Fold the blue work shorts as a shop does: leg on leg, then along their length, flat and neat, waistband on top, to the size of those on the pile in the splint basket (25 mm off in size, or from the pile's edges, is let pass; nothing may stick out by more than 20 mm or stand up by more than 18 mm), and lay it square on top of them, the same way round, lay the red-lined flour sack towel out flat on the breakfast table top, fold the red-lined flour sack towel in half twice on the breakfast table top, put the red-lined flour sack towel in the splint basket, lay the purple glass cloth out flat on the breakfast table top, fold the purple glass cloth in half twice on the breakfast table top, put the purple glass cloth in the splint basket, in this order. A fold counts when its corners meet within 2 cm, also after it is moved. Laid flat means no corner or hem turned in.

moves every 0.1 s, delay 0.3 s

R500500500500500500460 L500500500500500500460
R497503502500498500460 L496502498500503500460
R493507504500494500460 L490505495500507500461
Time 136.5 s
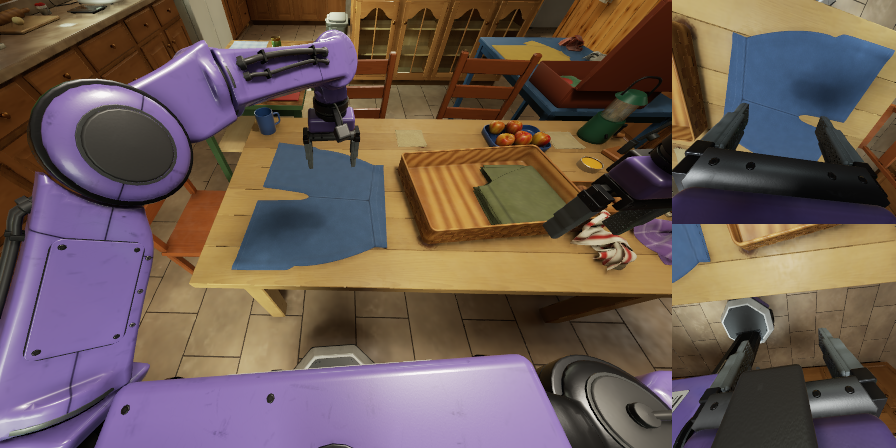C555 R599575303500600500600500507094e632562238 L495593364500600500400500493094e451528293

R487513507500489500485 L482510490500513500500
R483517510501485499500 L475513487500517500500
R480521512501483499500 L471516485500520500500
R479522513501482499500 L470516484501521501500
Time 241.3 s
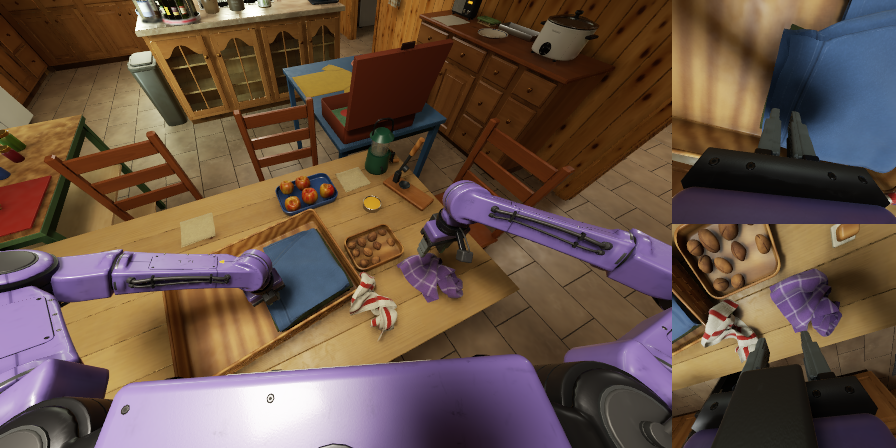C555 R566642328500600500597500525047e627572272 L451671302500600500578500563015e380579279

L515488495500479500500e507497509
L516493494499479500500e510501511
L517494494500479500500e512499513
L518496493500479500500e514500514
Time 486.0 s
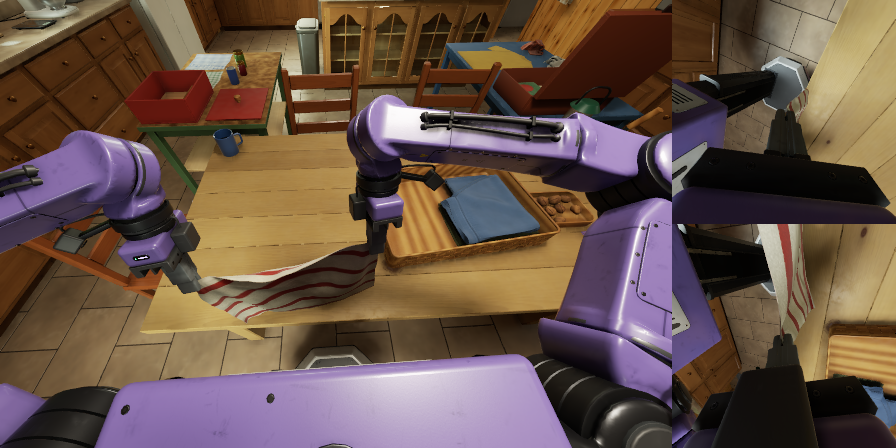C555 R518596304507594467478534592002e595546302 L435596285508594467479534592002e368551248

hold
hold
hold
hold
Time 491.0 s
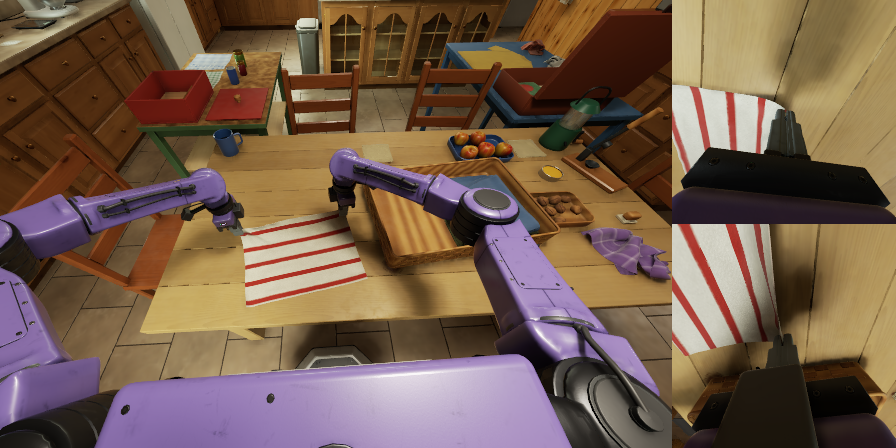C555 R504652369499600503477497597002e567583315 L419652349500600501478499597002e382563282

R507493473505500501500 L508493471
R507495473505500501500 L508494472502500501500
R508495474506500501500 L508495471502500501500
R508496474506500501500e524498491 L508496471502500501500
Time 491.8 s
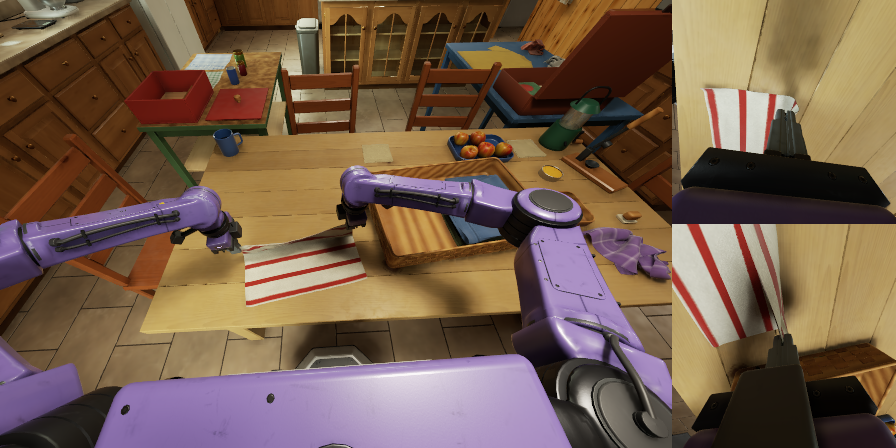C555 R509646351497599516478484596002e587578310 L424646329499600506478494597002e373560268

R506515478507500501500 L507515475502500501500
R506518478507500501500 L507517476503500501500
R506518478507500502500 L507517476e495511491
R507517479507500502500 L507517476503500500500
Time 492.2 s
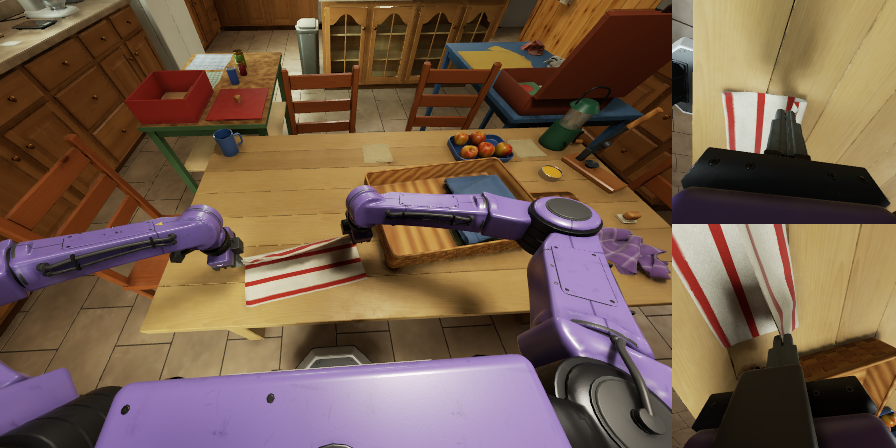C555 R512648343495597523478476595002e594580307 L427648321498600509478490597002e370562263

R507516479507500502500 L507517476503500501500
R506517478507500501500e510513490 L506517476503500501500
R506517478507500501500e509514490 L507516476503500501500
R505517478506499501500e508514490 L506517476
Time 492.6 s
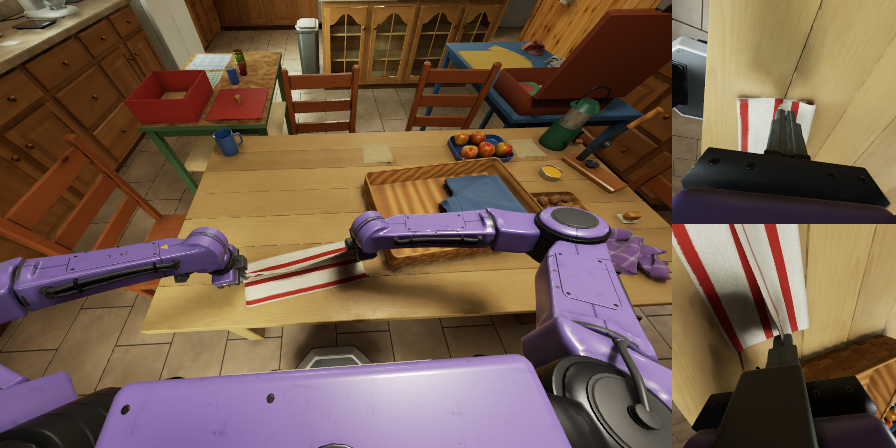C555 R514654336493595531479468592002e598582304 L429654312497599512478487597002e369565260

R505515479505500501500 L506516477502500500500
R504512482503500501500 L504514481
R503509487 L503510486501500500500
R502505492
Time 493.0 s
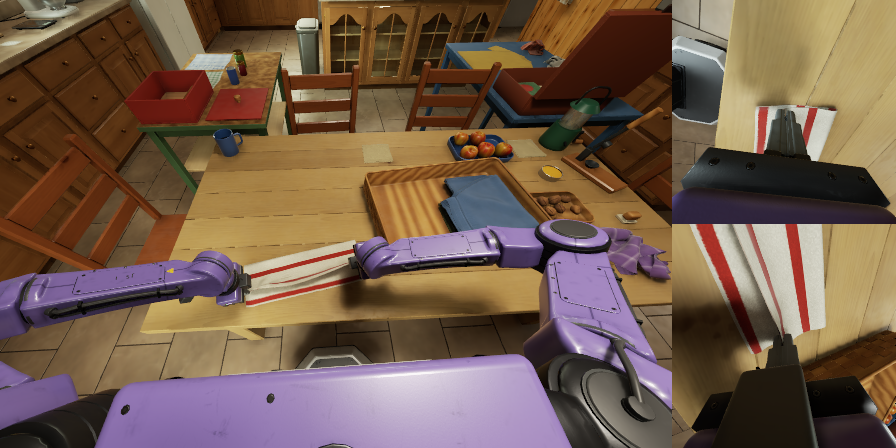C555 R516661327491591540479459589002e601587300 L432661303496599516478484596002e368568259

R501502497 L501502497
hold
hold
hold
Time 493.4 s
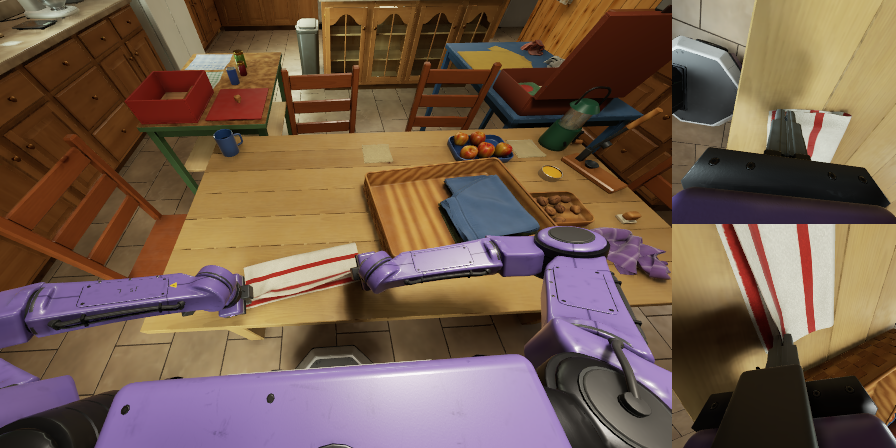C555 R517664323490591541480458588002e603590299 L433664299496598517478483596002e368570258

R500499499500500500516 L500500500500500500516
R501499498
L499499500
R501500498 L499499499
R501500495 L500499496497500500500
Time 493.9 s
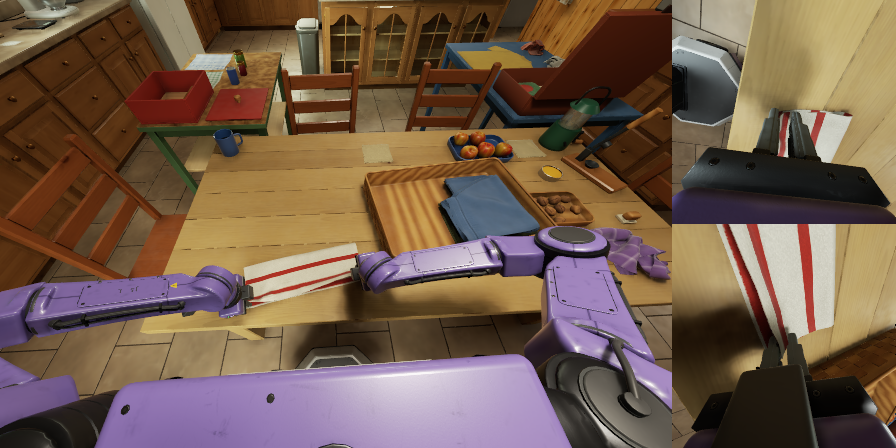C555 R517664322490591541480458588018e603590299 L433664298496599517478483596018e368570258

R501500490 L500500493493500499500
R503499483498500500500 L498499489490500498500
R505498478496500499500 L495498487488500497500
R506497477492500498500e504499497 L491497486487501497500
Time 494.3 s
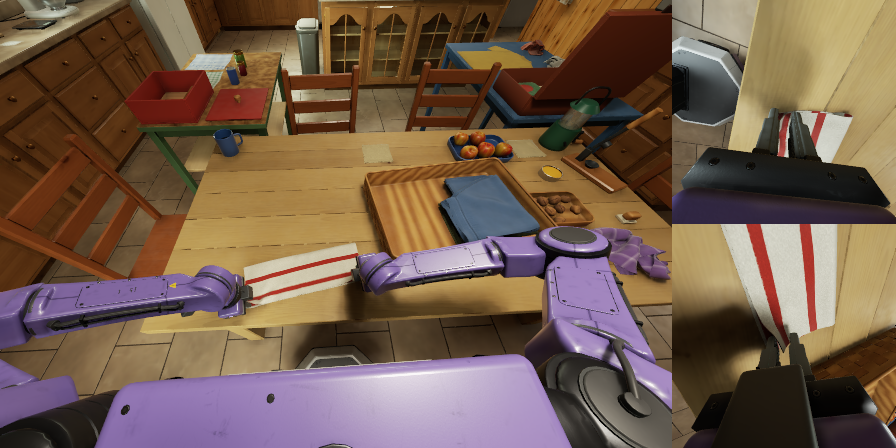C555 R518664321490591541480458588018e603589298 L433664298497599515478485596018e368570258

R504495480489501497500 L488495489488502497500
R503491487487502497500 L488490496491504498500
R502486492485503497500 L491484503494506498500
R501482496486504498500 L493480509498509499500
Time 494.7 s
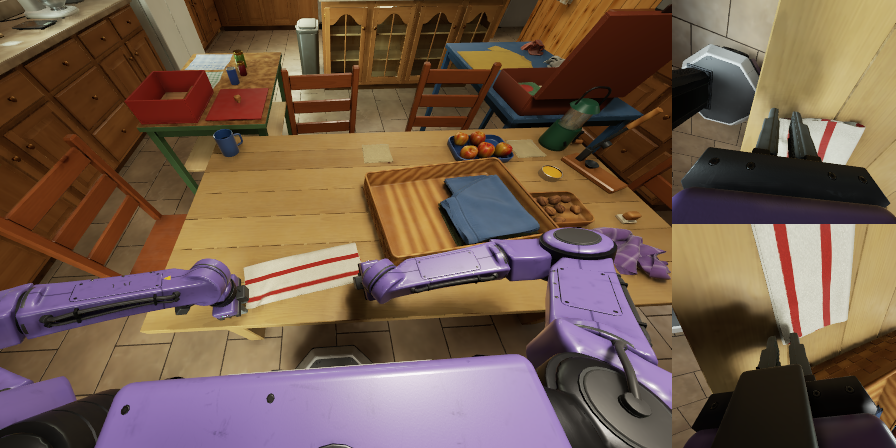C555 R519663314492593536479463591018e604589298 L431663293500600501478499598018e367569256

R499479498487507499500 L494480513500511500500
R496478501489510500500 L494481516502513500500
R493477504491512500500e492488509 L495482519503514501500
R491478508492512499500e490490510 L495482522503515501500
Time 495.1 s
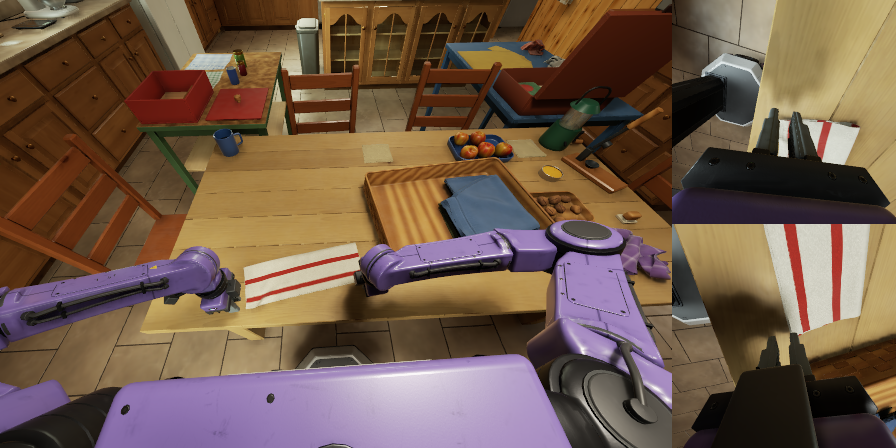C555 R520658311496598520482480596018e604585299 L428658294502600494486506599018e366568251

R489479509493512499500 L496484522503514501500
R491483510495509500500 L497487519503511500500
R493488507497507500500 L498492513502508500500
R496493503 L498496507
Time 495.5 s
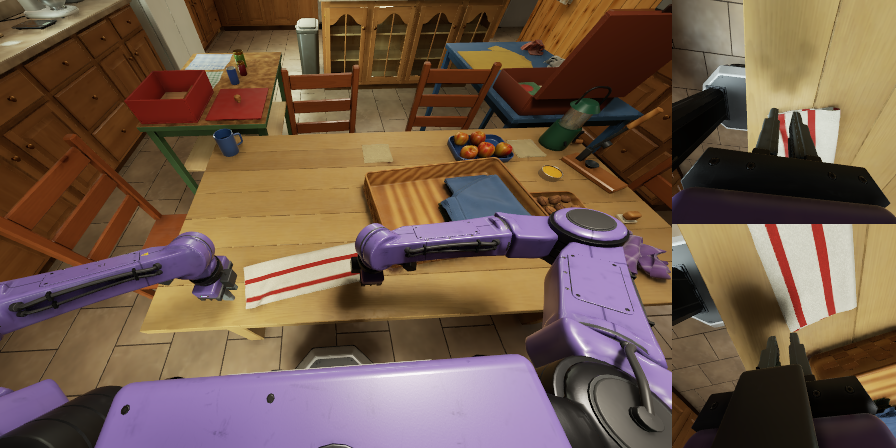C555 R518651312498599510494489599018e602581302 L426652300501600497501503600018e366567251

R498497501 L499498503
L500499501501500500500
hold
hold
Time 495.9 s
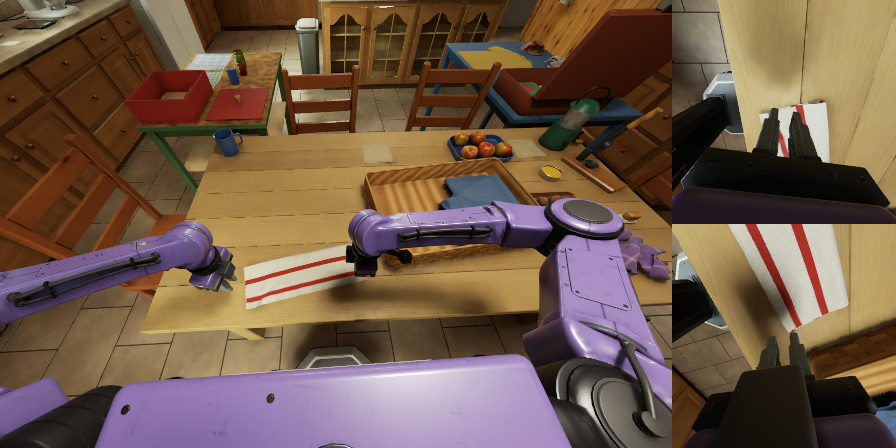C555 R515646315499600506503494600018e599578304 L425649305500600499512501599018e367565252

B500500501
B500500511
B500500528
L499500499 B500500548
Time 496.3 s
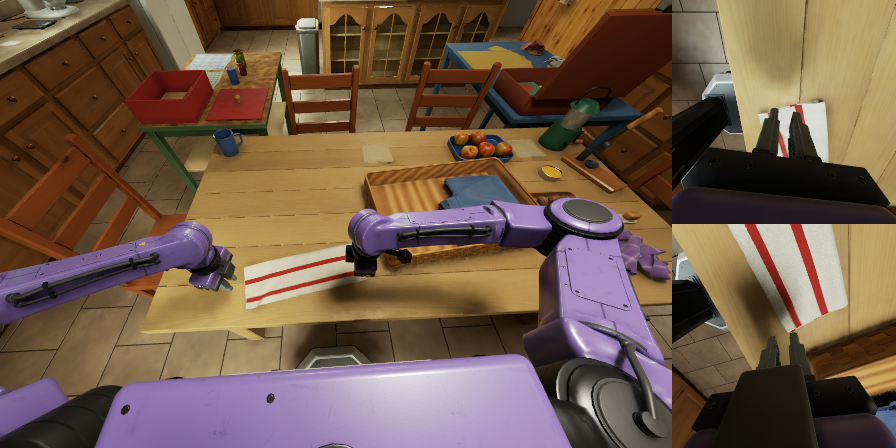C555 R515646315499600506503494600018e598578305 L425649306500600500512500599018e367565252

B500500561
R498500500 B500500565
B500500560
R500500500 B500500547
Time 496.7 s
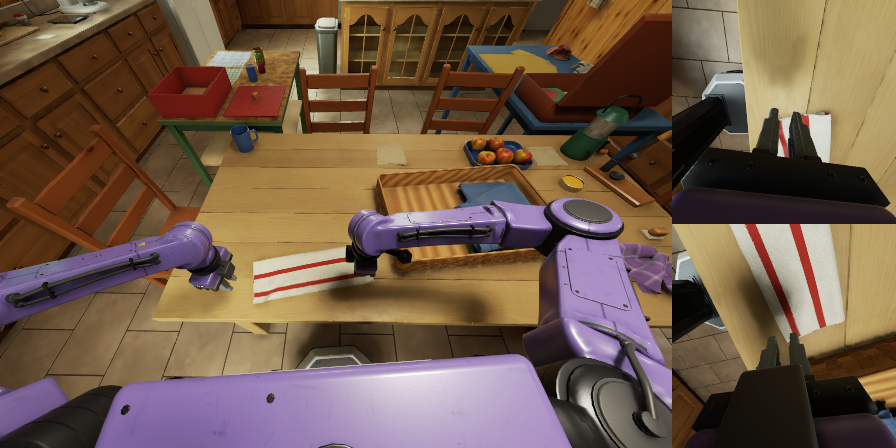C555 R515646315499600506503494600018e600578302 L425649305500600500512500599018e367565255

B500500528
hold
R502500500 L502500501
hold
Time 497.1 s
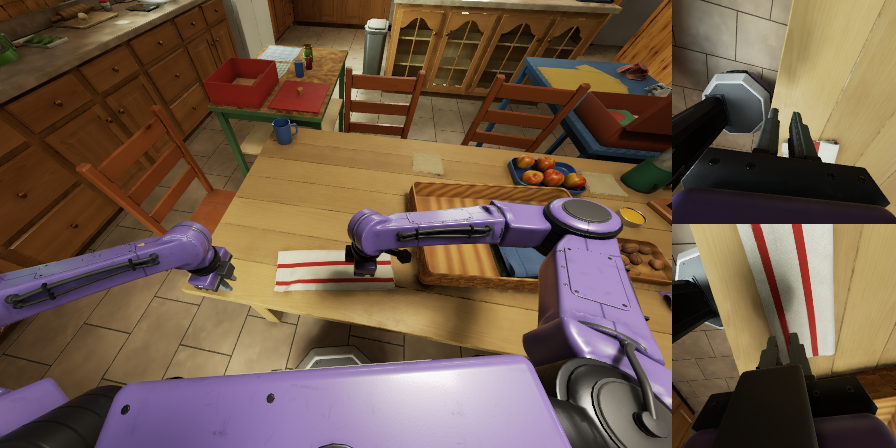C555 R515646315499600506503494600018e599578304 L425649305500600500512500599018e367566253

hold
hold
hold
R497500498500505500522 L501500504500504500522
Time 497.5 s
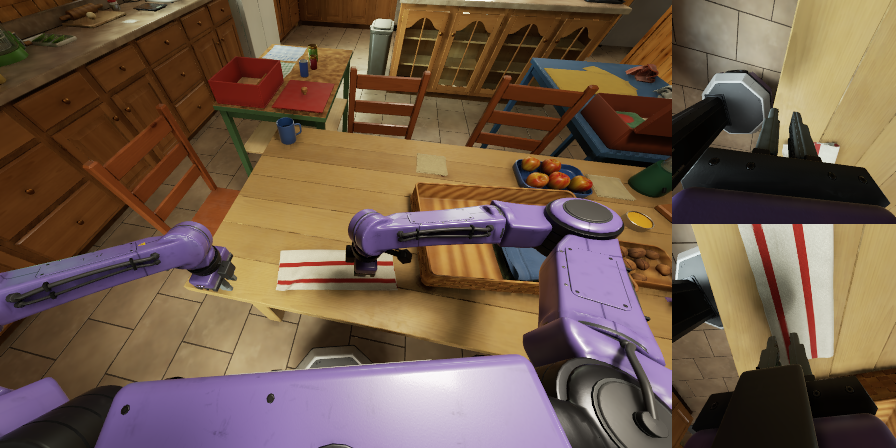C555 R515646315499600506503494600018e598578304 L425649306500600500512500599018e366565252

R494500497500510500500 L503500509499509500500
R488500496500515501500 L506500515499514500500
R485500495500519501500 L507500518499517499500
R481501495500521501500e483500510 L509500519499519499500
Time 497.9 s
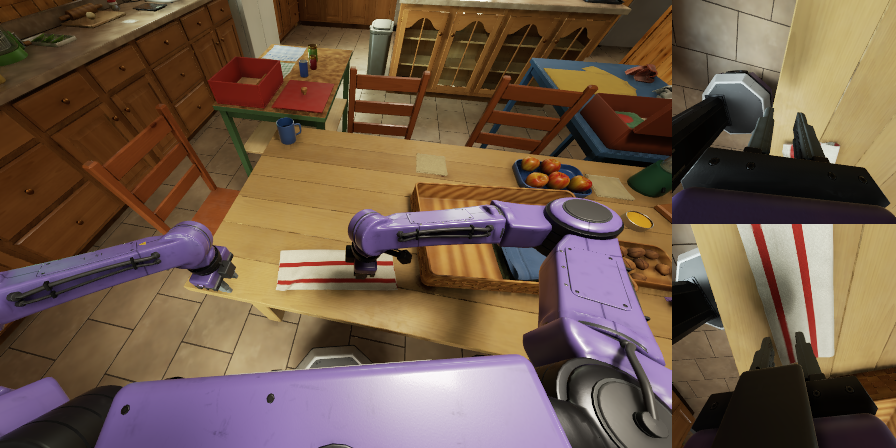C555 R515646315499600506506494600040e598578305 L425649306500600500514500599040e367565253

R480501494500523501500 L509500519499520499500
R478502495500522501500 L510501518499521499500
R477502495499522501500 L510501519499521499500
R476502496499522501500e476500510 L511501518499520499500
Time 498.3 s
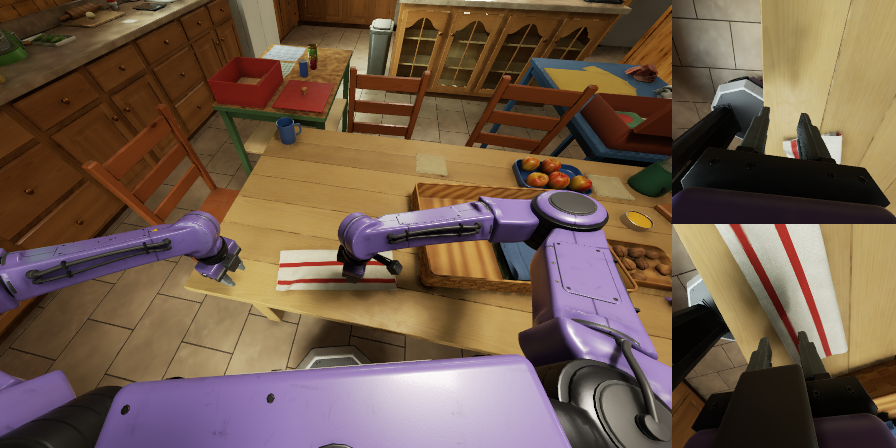C555 R509646313499600506528494596040e593576308 L428649312500600499534501594040e369562260

R475502496500522501500 L511501518499520500500
R474502496500522501500 L513500517499520499500
R473502497500522501500 L513501517499520499500
R472502497500523502500 L513501517499520499500e512503519
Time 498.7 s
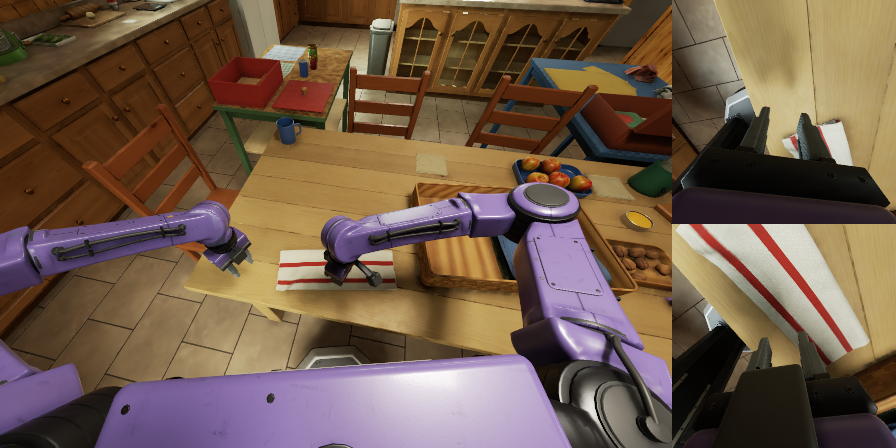C555 R501647311500600505553495584040e585576311 L431649319501600497557502582040e373561268

R471503498500523502500e471499506 L513502517499520499500
R470503498501522501500e468500505 L514502516500521499500
R468504499501522500500e464501504 L515502516500521498500
R464504499501522499500e460499503 L517502517500521497500
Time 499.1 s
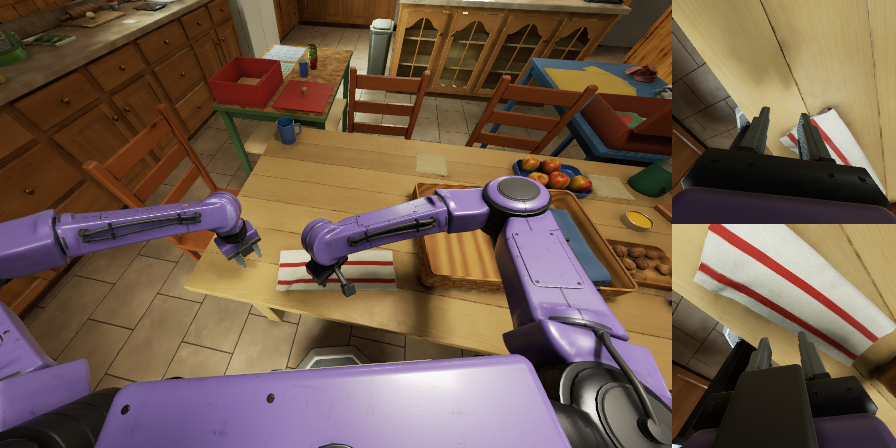C555 R492648310500600505574496567040e574575314 L436650325500600495575503566040e378560276

R461506499501522499500e454501500 L518504518500521496500
R459507500501522499500e453500498 L519506518500522495500
R458509500502522499500e453501495 L520507518501522495500
R459512501502522499500e453505492 L521511514501522495500
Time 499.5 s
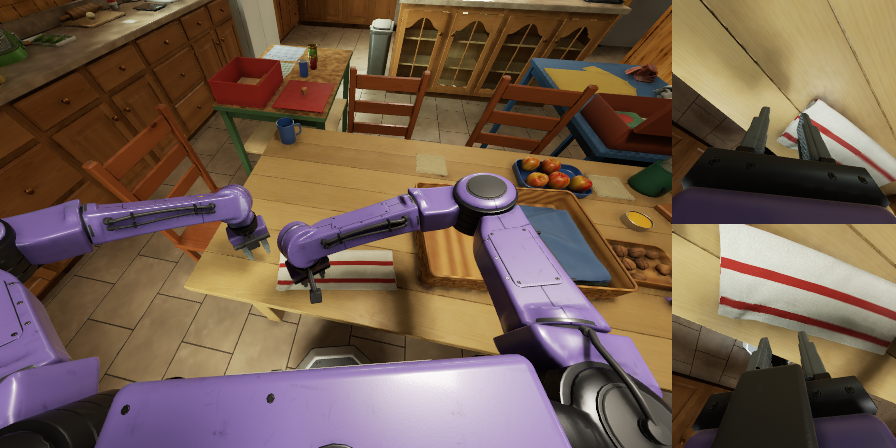C555 R482649310502600506588495547040e562575316 L440650330501600494588502548040e382562282

R460514501502521499500e454508489 L521512512501521495500
R465519503501520499500e458513487 L519518506501519496500
R470525504500517500500e466517487 L517524502502517497500
R479526505500512500500e475519488 L512525498502512498500
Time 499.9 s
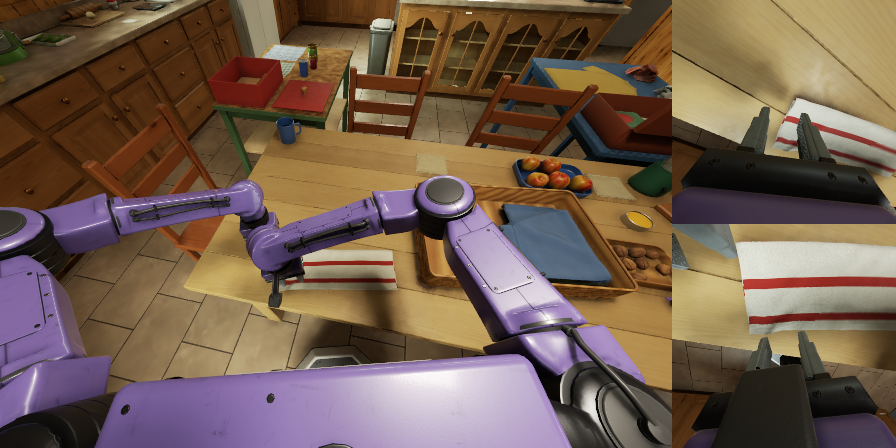C555 R466653310506600507598493519040e545575314 L448653337505600494598496519040e387565287

R487524504500507501500 L509522497502507499500
R494519503 L504518498
R499517501 L502517499501501500500
R500513500 L500513500
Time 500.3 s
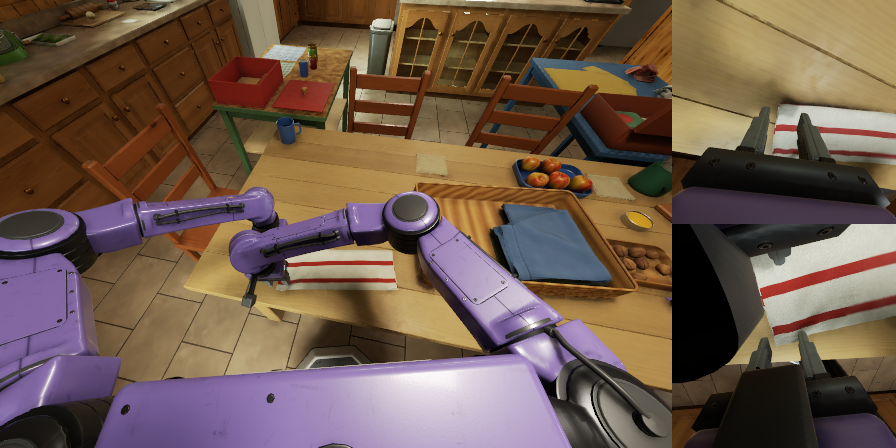C555 R456661311509599505600491499040e532580310 L454661337508600494600492500040e391571291

R500510500 L500510500
R500507500500500500500 L500506500
R500505500 L500504500
hold
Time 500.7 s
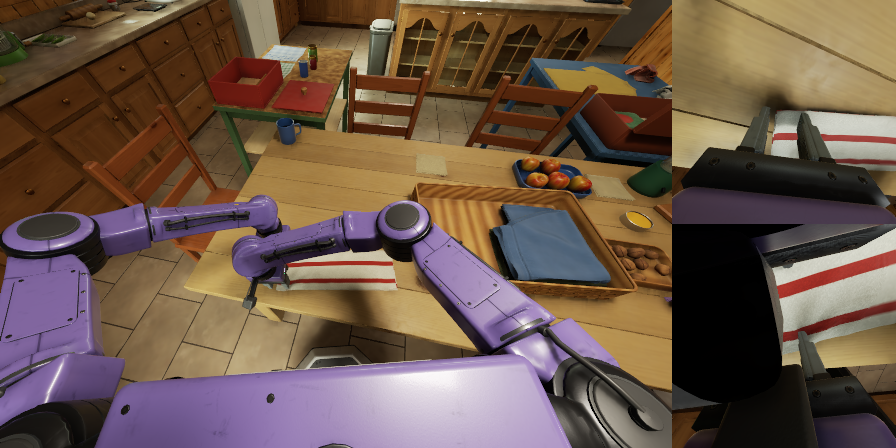C555 R455667311508600505600492498040e530584308 L454667337508600495600492498040e393574292

hold
hold
R503502500500500500492 L502502500499500500492
R505502500 L504503500
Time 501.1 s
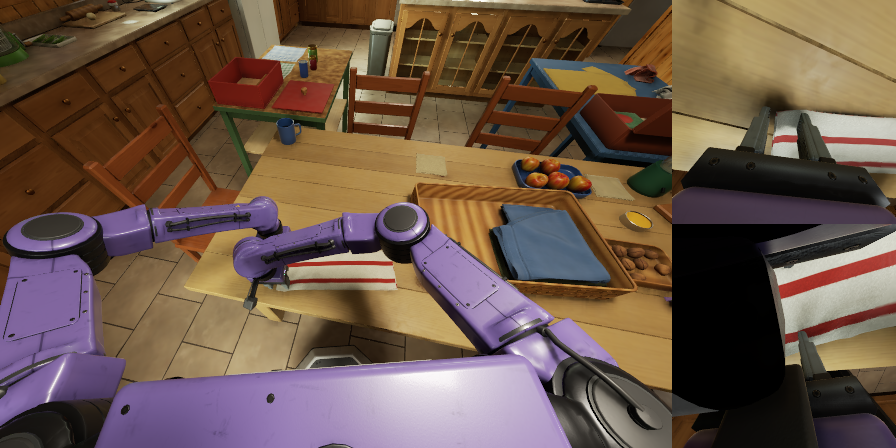C555 R454668312508600505600492497040e529585308 L454668337508600495600492498040e393574293

R507502500500500499492 L507502499500500500492
R509502500 L508503499500500499500
R509502500500500499492 L509502499500500499492
R509502500 L509502500
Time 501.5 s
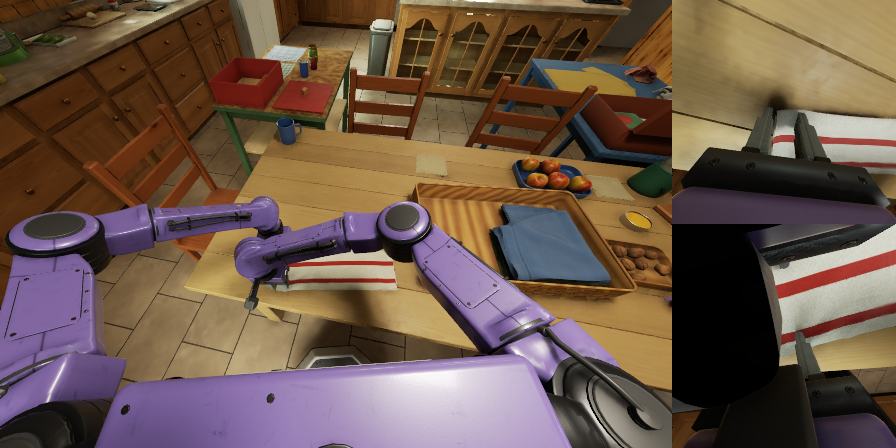C555 R455668312507600505600493497032e530585308 L455668337507600495600493499032e394574293

R506502501500500500493 L508502500499500499492
R505502501
R503502500499499500496 L502502501500500499496
hold
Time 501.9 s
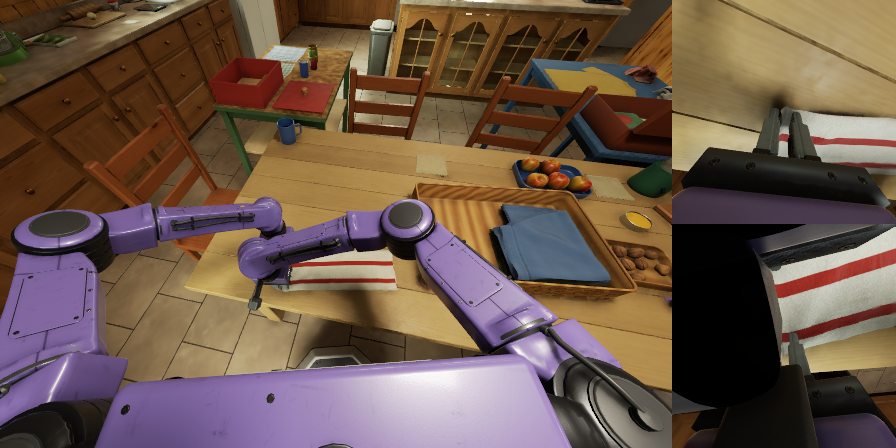C555 R458668312508600506600492497010e532584309 L457668337507600495600493499010e395574294

R501503499499500500497 L500502500500500500497
R500503499500500500500e500506499
Re500506499
hold
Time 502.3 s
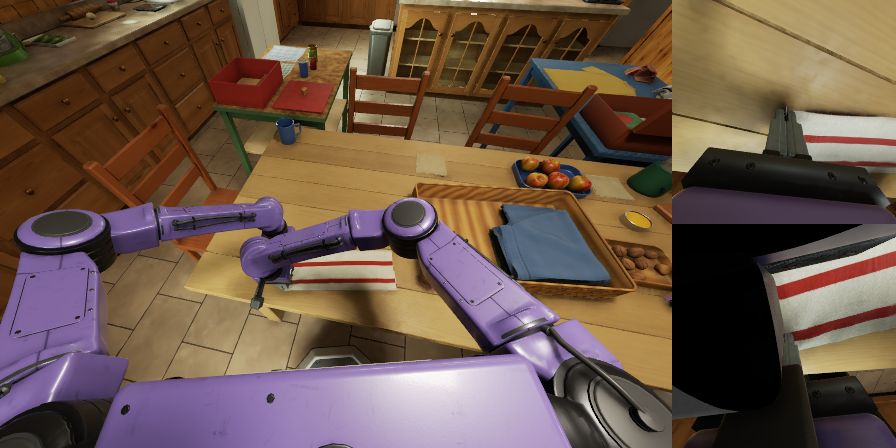C555 R458668312508600505600492498003e533584310 L458668337508600495600492499003e395574294

hold
R500497499 L499497501500500501500
R501490499 L500491500
R506483499500500502500 L505484501500500502500
R511479499500500503500 L511479501500500502500e505490504
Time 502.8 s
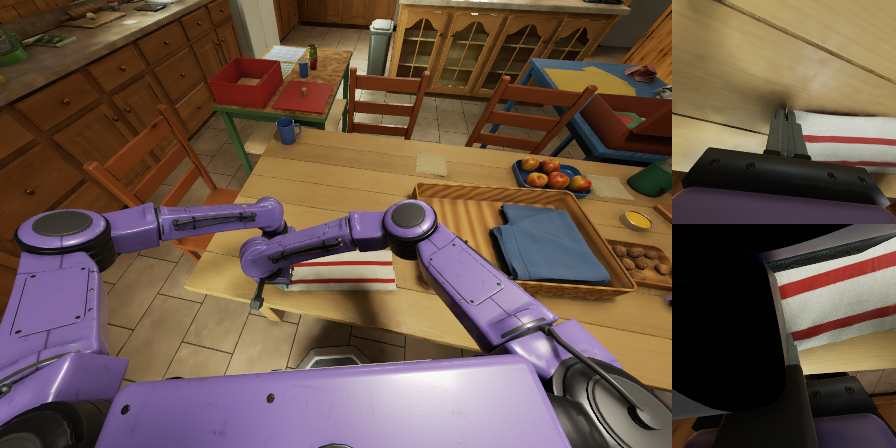C555 R458668312508600506600492498003e533585309 L458668337508600494600492499003e395574294

R518480499501500503500 L518479500499500503500e512490509
R522482500501500502500 L522481501499500503500e514493510
R523483500501500502500 L523482501499500503500
R522483500 L523482501
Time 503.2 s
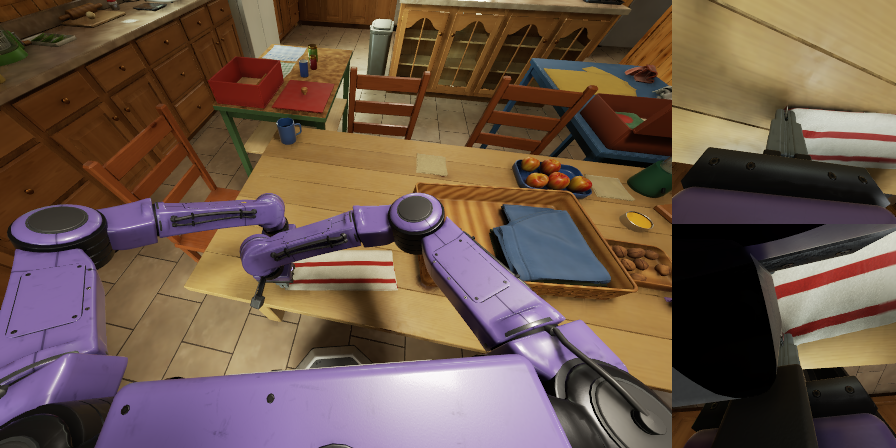C555 R460664311506600506600494498003e536581311 L460664337507600494600493499003e396572295

R522482500500500501500e526489506 L522481501500500502500
R521482500500500501500 L521482501
R518485500 L517485501499500501500
R512489500 L513489501
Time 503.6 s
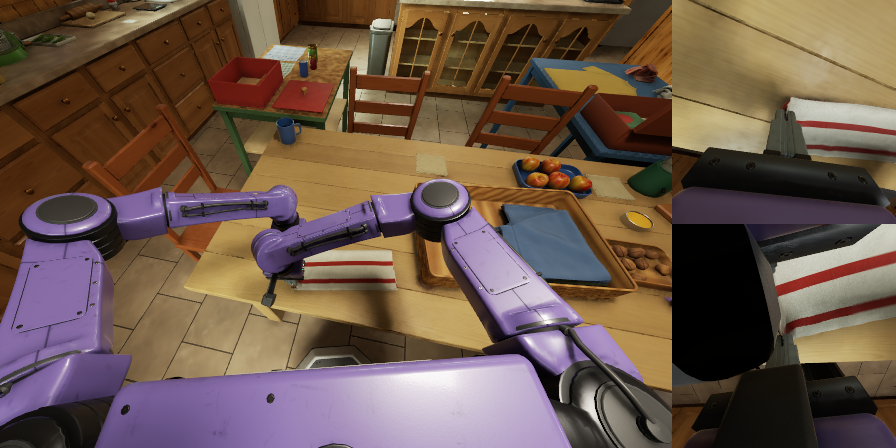C555 R467657312503600508600497498003e545576314 L467657337503600493600496498003e401569298

R506495499
R502498499
L500499500
hold
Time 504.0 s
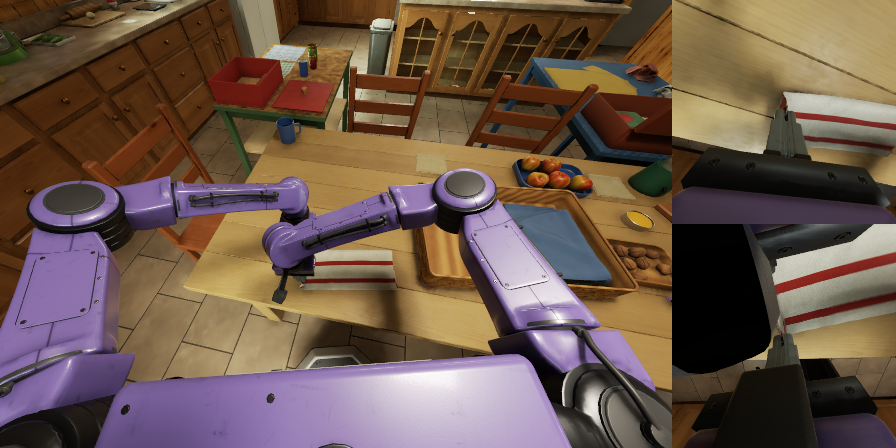C555 R474651312502600508600498498003e552572316 L473651337502600492600498498003e406565300

hold
R505496500 L504496501500500501500
R509492500500500501500 L509492501
R516486500 L516486501
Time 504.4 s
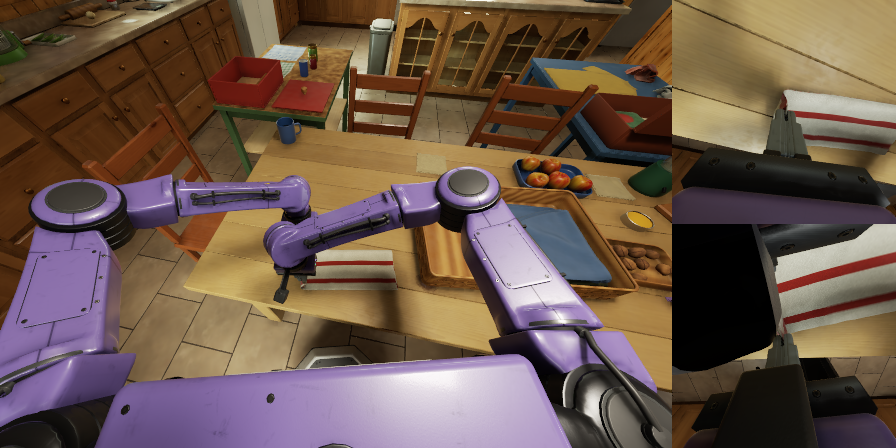C555 R475651312502600508600498498003e553571316 L474651337502600492600498498003e407565301

R520484499501500501500e523491501 L521483501500500501500
R524482500 L524482501500500502500e519490506
R524483500500500501500 L524482501e520492506
R524484500500500502500 L524484500500501502500
